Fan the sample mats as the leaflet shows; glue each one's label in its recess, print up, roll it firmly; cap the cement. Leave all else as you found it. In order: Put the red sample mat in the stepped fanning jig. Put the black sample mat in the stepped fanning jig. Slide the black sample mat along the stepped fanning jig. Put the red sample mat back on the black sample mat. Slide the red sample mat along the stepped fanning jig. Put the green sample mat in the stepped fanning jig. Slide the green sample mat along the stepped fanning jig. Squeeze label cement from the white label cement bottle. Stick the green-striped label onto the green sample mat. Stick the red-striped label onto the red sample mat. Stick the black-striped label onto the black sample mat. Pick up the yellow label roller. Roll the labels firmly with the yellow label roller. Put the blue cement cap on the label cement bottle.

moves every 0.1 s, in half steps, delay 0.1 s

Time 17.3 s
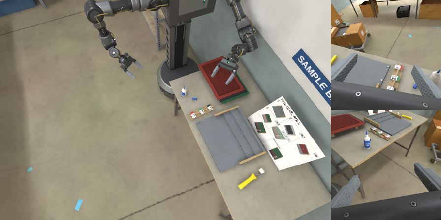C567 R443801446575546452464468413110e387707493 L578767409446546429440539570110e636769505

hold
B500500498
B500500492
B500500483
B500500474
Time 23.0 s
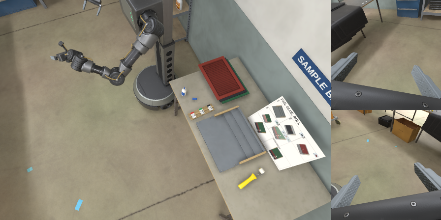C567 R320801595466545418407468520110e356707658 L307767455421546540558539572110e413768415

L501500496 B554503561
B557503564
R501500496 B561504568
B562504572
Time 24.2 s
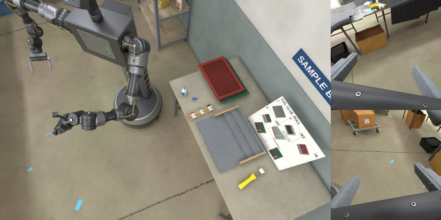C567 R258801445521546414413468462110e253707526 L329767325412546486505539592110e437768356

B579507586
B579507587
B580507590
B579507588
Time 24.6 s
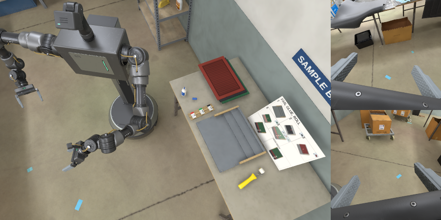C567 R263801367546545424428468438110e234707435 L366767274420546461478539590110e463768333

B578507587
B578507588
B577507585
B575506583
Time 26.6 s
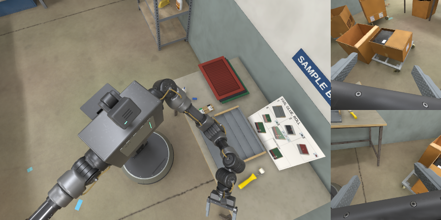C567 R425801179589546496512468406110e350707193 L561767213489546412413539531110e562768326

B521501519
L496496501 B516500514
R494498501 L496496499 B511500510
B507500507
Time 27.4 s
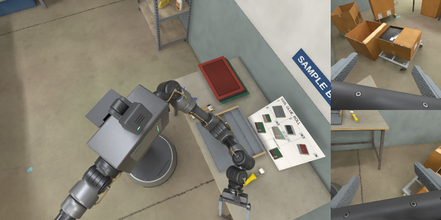C567 R442801172589546502519468407110e369707180 L575767216495546411411539525110e570768328

R504500501 L505500503 B500500534
B500500541
L503500503 B500500549
R502498502 B499500556
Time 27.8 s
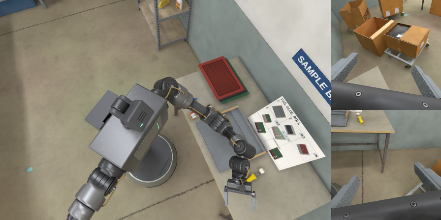C567 R458801172588546511528468410110e382707174 L586767229504546411409539516110e569768340

B499500563
L501498504 B500500569
R502500502 B500500574
B500500579
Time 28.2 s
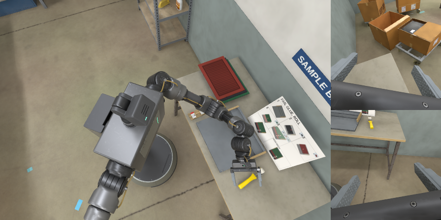C567 R485801177585546527544468416110e409707165 L600767257520546413408539499110e564768361

B499500581
L498500502 B499500584
B499500587
B500500587
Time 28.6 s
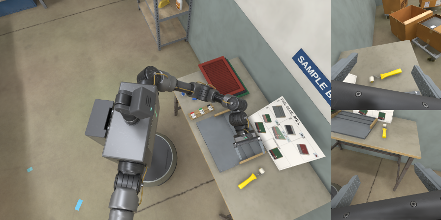C567 R518801191576546546563468429110e446707161 L611767295540546421411539477110e552768387

B500500587
B500500584
B499500583
B499500580
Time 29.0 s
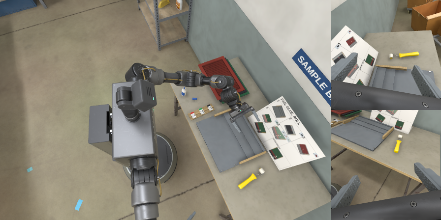C567 R552801216560546565580468449110e495707168 L612768342560546435420539453110e527768417

B499501575
B500501571
B500501564
B500501558
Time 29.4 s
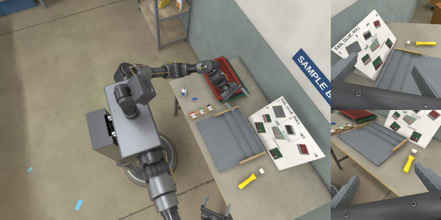C567 R571801240545546576589468467110e526707182 L604768376573546449432539438110e506768431

L500498498 B499501550
L499498496 B499501543
R497498497 B499501534
B500501526
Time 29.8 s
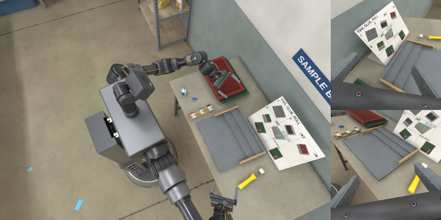C567 R579801255536546581592468477110e540707191 L597767393578546457439539431110e494768437

L502500498 B500501517
R500502498 L502500498
hold
R497500497
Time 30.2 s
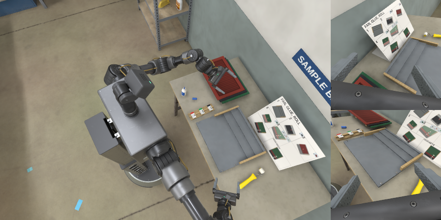C567 R582801260533546583593468481110e547707196 L594768399580546461442539428110e488768439

hold
L500500500
hold
hold
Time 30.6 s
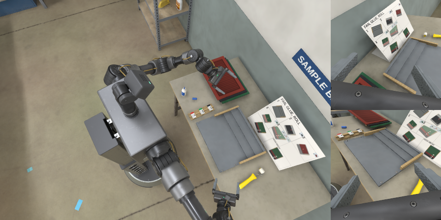C567 R582801259533546583593468481110e546707196 L594767399580546461442539428110e488768439

hold
B500500500
R500508500e500508500 L500508500e500508500
R500522500e500524500 L500522500e500524500
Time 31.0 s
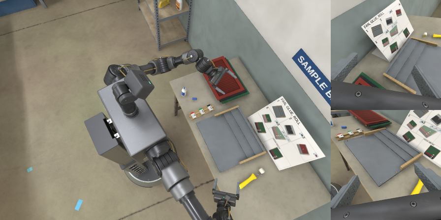C567 R582801259533546583593468481110e546707196 L594768399580546461442539428110e488769439

R500540500e500542500 L500542500e500540500
R500554500e500554498 L500554500e498552498
R500558500e500558498 L500558500e496554499
R500554500e500554500 L500552500e498550498
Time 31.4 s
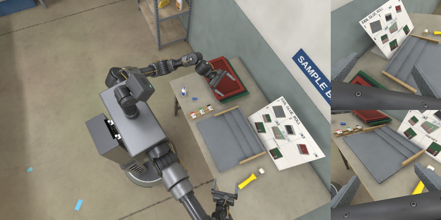C567 R582811259533546583593468481110e546717196 L594777398580546460442539428110e488778438

R500546500e500548500 L498548500e498546500
R498542500e500542500 L498542502e500544500
R498536500e500536502 L498536502e502540502
R500522500e500522502 L500522500e507528503
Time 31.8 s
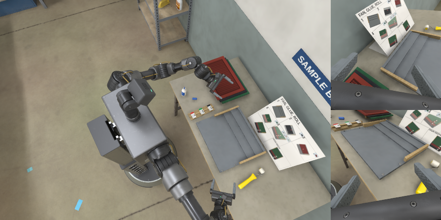C567 R582820259533546583593468481110e546726196 L594786399580546461442539428110e487786439

hold
hold
hold
hold
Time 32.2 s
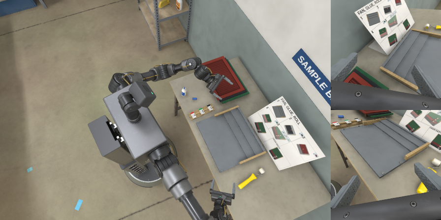C567 R582820259533546583593468481110e546726196 L594787399580546461442539428110e488788439

hold
L492500502490494508500
L480500502475486518500
L462500504458476532500
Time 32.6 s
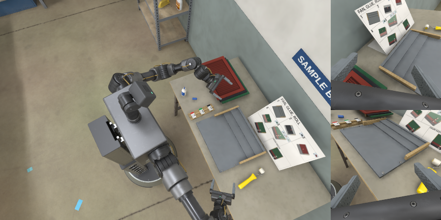C567 R582821259533546583593468481110e546726196 L593787399579547460443534425110e488788439

L448500505444466543500e487490523
L439500509433458551500e475468555
R499500504500500502500 L432502515426452557500e462446580
R498500519504506507500 L429504521425446559500e455442583
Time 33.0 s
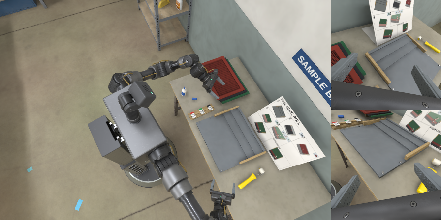C567 R582821259533546583593468481110e546726196 L583787400575553459460487409110e486786443

R498498539508512517500 L430506525427444559460e452444574
R497498570512520528500 L433508529426442557460e452454562
R497498599516524535500 L435510532428440556460e449456558
R496496626517528541500 L437512538428436556500e449472546
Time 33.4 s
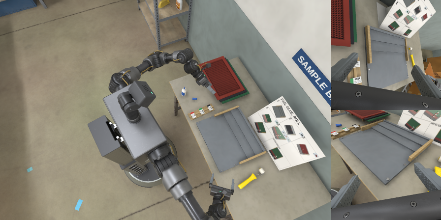C567 R581820269535545582594482471110e546728196 L570788404569560458508437423102e477776457

R495494640517528541466 L441512541430434554460e448472542
R494494644517526539500 L448514544431432552460e448486534
R492494645516524535500 L453516547431432550460e449496527
R494494644515524534500 L460516550430430548460
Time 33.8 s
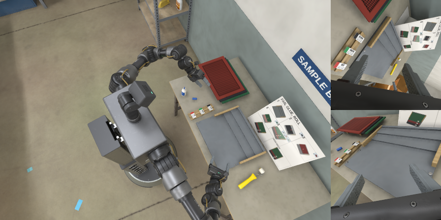C567 R580820299538545581587514452077e547747196 L558791414565564459563424481056e464771467

R494494644515522532500 L466518552432430545471
R495494646517522529500 L473520553432428543500
R495494646517520529500 L477522554431428541500
R495496646515520530500 L482524557429426540500
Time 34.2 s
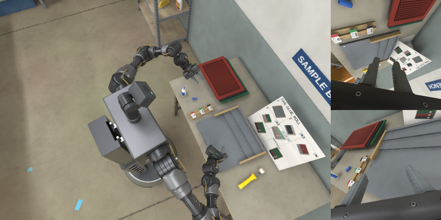C567 R580819324540545580575534443076e549768203 L553794422565565460576447538027e457773469

R495496646515520530500e540614628 L488522558428426536500
R492496645515520530500 L494524559428426534500
R492496645517520529500 L500524559427426532500
R495498646517520529500 L504526558425428531500
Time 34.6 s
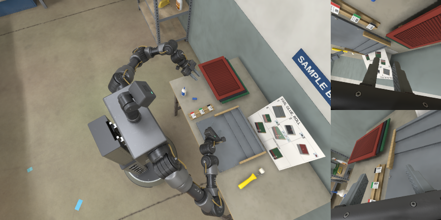C567 R579818352542545579559553439076e556792227 L551799434569562463551495586027e449778469

R494498644517520529500 L510528557424428527500
R494498644517522531500 L514528556422428525500
R493498647517522531500 L518528557421428523500
R494500644519524533500 L522526555420430519500
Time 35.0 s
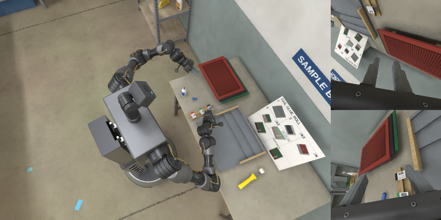C567 R578818384545545578534572439076e556809265 L553805446576556467497553585027e443786466

R494502644521524532500 L525528552418432518500
R494504644524528536500 L531528551416434516500
R493506641525528540500 L533528548415436512500
R492516626529530541500 L533532540419444505500
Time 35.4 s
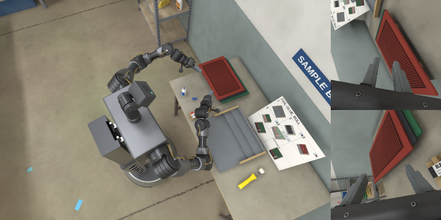C567 R576818409547544577509584446076e551813288 L558809455583549472464583542027e443792462

R494528604534528536500 L531542530430454497500
R496552568537522521500 L528558514453472481500
R503570534536512505500 L526570498475488471500
R512570510528506496500 L524564489491496469500
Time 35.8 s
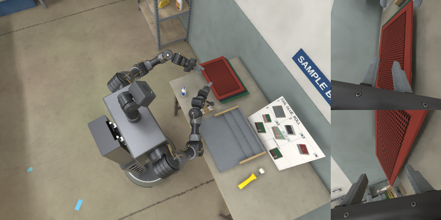C567 R575826429551535579484594469076e537815309 L564820460592531477466594493027e444805451

R517556502520504496500 L526544488497498476500
R515530501511502496500 L519522492499500486500
R506514499
hold
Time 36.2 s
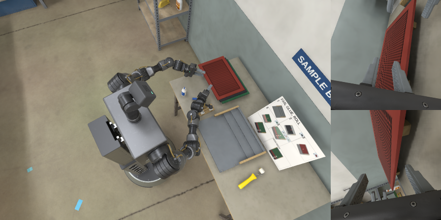C567 R577833430553526581486597478076e534816310 L568827459595520477477597491027e446809446

hold
hold
hold
R513506503
R524512507
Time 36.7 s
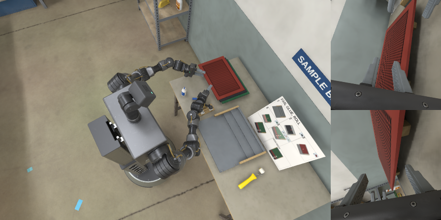C567 R577834429553526581486597478076e534816309 L568827459595520477477597491027e447809446

R529512510500502502500
R527510511
R524506509
R522504508
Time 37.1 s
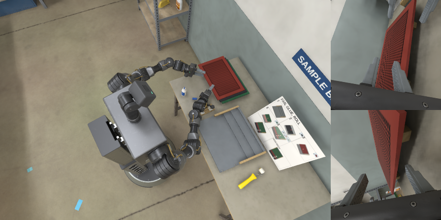C567 R582836431553526581485597479076e535814312 L568827459595520477477597491027e447809446

R520500506
R520496506
R513484505
R505470503
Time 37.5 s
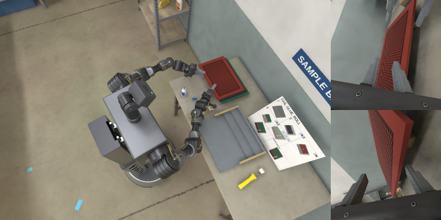C567 R586836432553526580485597479076e537812314 L568826459595520477477597491027e447809446

R502452502
R506434501
R509432502
R509442504
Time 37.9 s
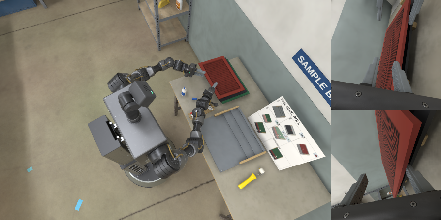C567 R587827433553527580485596478077e540811314 L568827459595520477477597491027e447809446

R507464505
hold
R500492502
hold
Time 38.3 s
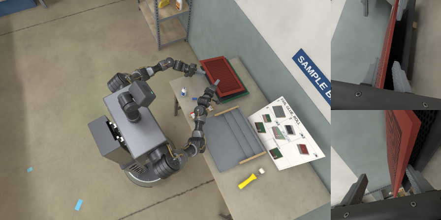C567 R588821433553527580485596478077e542810314 L568826458595520477477597491027e447809446

hold
hold
L513504495
L531510491500498498500
L544514486
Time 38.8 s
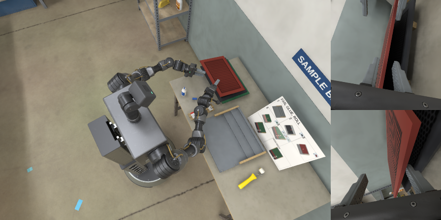C567 R588821433553527580485596478077e542810314 L568827458595520477477597491027e447809445

L548514486
L548510488
L549510489
L545508490
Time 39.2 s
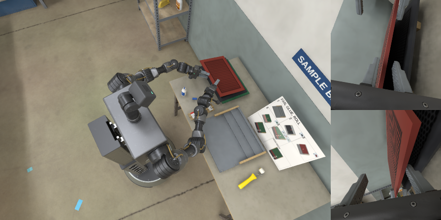C567 R588821433553527580485596478077e542810314 L579829456596519477478597491027e459807443

L541508489
L523504493
L509502496
hold
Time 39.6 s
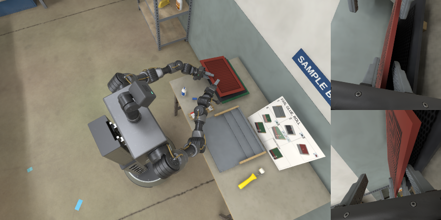C567 R588821433553527580485596478077e542810314 L585831454595519477478597491027e464805441

L498500502500500500473
hold
hold
hold
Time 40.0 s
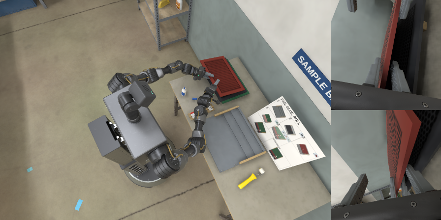C567 R588821433553527580485596478077e542810314 L585831454596519477479597491008e464805441

hold
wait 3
R486502483
R474508463
R472508426498498500500
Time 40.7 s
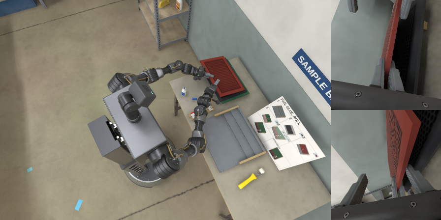C567 R587821432553526581485597479076e541812311 L585831454596519477479597492008e464805441

R488504398496498501500
R518492373495498503500
R542486362495498503500
R559480354495498503500
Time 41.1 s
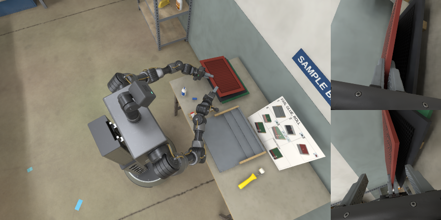C567 R585821416552528581485596477076e543816296 L585831454596518477479597492008e464805441

R561482356493498504500 L500494498
R565482355493498506500 L498476498
R565484353493498506500 L494454493
R565484353495498503500e541436360 L489432478502502498500
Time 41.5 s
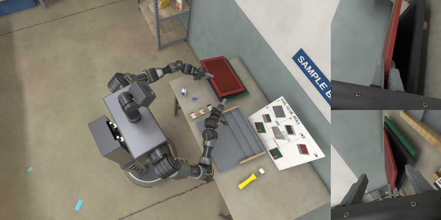C567 R598817385550533580482594472076e554810263 L585829454595521477476597491008e463805442

R565484353495496503500e536428363 L484416452504504489500
R566486353495498503500e527422369 L475410422503508485500
R565488353493498506500e515420378 L469418396503512485500
R565486355493498504500e506416386 L464430379503514485500
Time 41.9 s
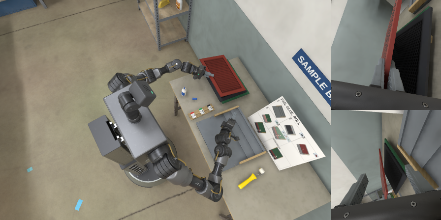C567 R611814357549537579481593469076e559796238 L581816444595521476477597492008e457810440

R567486355493496504500e500412396 L462444369503514485500
R565488355493496504500e496412405 L459460366501512485500
R564488359493498504500 L458468364501512485500
R561488366493498504500 L458482364501512487500
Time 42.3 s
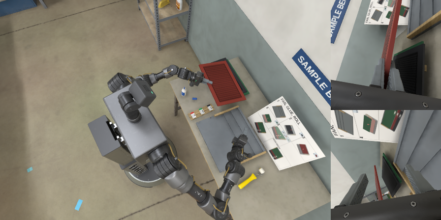C567 R622812332546541579479591464076e559783223 L575807423594517470481598495008e452816434

R555488378493498504500 L458490364501512487500
R543490403495498503500 L456500364501512487500
R529494434497498503500 L456506364501512487500e461536424
R514496468 L457514368501510487500
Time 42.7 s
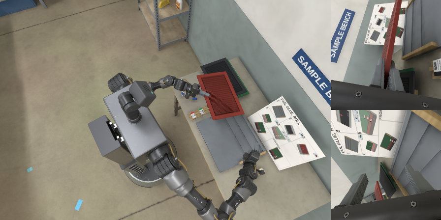C567 R633810307544546577477589460076e557769211 L566806394592513464485599497008e444825417

R506496489498500500500 L459520368501510487500
L460530370500510490500
L462534369499512488500
L462542371499512488500
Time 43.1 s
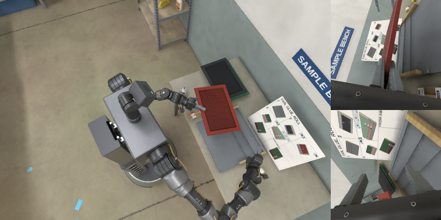C567 R635809305543547577477588459076e557768210 L559811372591509459489599499008e438830404

L465548377499510488500
R498500500 L468558378500510490500
L471566384500510490500
L474574391500510490500
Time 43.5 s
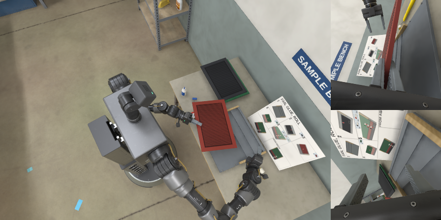C567 R635810305543547577477588459076e557768210 L552822344588504453495600499008e429832383

L479578402500508490500
L486564423500508492500
L491546449501506494500
L495522475
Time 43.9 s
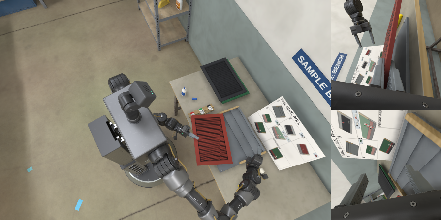C567 R635810304543547577477588459076e557768210 L549836328586501449498600500008e428832376

L496508491
hold
hold
hold
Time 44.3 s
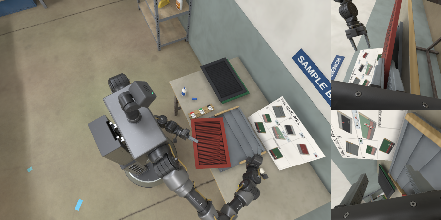C567 R635810305543547577477588459076e557768210 L549839325585502447498600500008e428831374

hold
hold
L498492502
hold
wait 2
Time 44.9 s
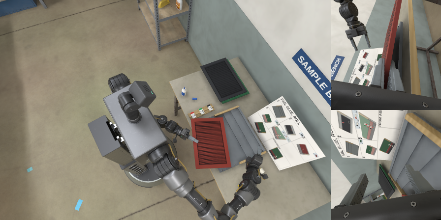C567 R635810305543547577477588459076e557768210 L549839325585502447498600500008e428831375

L498512500498500492500
L498530500498500490500
L498540500500500490500
L500532500
